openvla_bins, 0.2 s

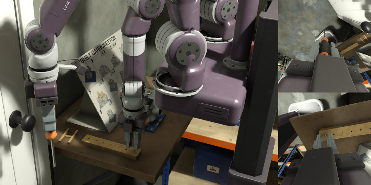R -20 179 1334, -1 87 49, -92 -20 34, 19. L -222 72 961, -2 88 48, -24 -47 85, 32. Base. Camera 852, 3 -88 -48

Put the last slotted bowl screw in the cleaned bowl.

128 129 128 128 128 128 51 128 128 128 128 128 128 63 128 128 128
